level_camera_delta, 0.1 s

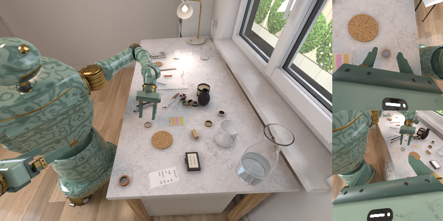R -355 386 242, 25 46 85, 95 -30 -12, 110. L -118 554 525, -14 80 -58, -97 -1 23, 55. Camera 611, -3 70 71, 100 5 0

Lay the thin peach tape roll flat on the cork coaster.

L499516495
